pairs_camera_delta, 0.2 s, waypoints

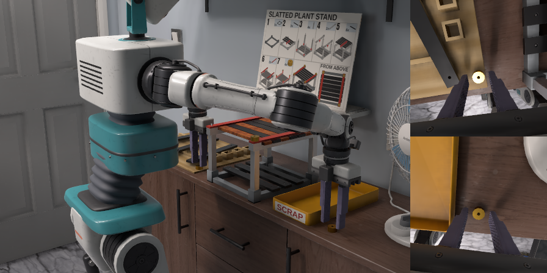R 338 223 1437, 1 96 27, 56 22 -80, 42. L -21 87 1913, 2 96 27, 56 21 -80, 41. Base. Camera 642, -2 -96 -27

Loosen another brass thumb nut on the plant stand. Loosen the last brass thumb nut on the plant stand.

R: position x=+0 y=-29 z=-8 rotation rx=+0.1 ry=+0.0 rz=-0.1 | L: position x=-1 y=-37 z=-10 rotation rx=+0.0 ry=-0.1 rz=-0.1 | base forward=+0 left=+0 turn_left=+0.0
